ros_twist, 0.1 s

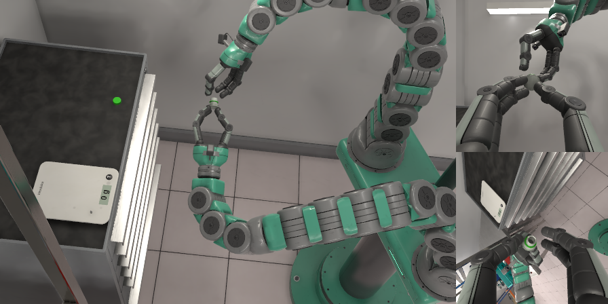R 558 -359 211, 52 18 -83, -81 -21 -55, 28, tips 0 -23 146, 12 23 146, -12 22 147. L 579 -313 180, -35 -87 35, -93 36 -3, 8, tips 0 11 144, 12 -15 146, -12 -12 145. Camera 913 500 1419, -23 -47 -85, -94 33 7

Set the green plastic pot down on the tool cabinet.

right_twist: {linear: {x: 0.023, y: 0.024, z: -0.030}, angular: {x: 0.04, y: -0.01, z: -0.02}}
right_gripper: {position: 0.024}
right_thumb: {thumb_x: 0.000, thumb_y: 0.000, thumb_z: 0.000}
right_index: {index_x: 0.000, index_y: 0.000, index_z: 0.000}
right_middle: {middle_x: 0.000, middle_y: 0.000, middle_z: 0.000}
left_twist: {linear: {x: 0.000, y: 0.000, z: 0.000}, angular: {x: 0.00, y: 0.00, z: 0.00}}
left_gripper: {position: 0.000}
left_thumb: {thumb_x: 0.000, thumb_y: 0.000, thumb_z: 0.000}
left_index: {index_x: 0.000, index_y: 0.000, index_z: 0.000}
left_middle: {middle_x: 0.000, middle_y: 0.000, middle_z: 0.000}
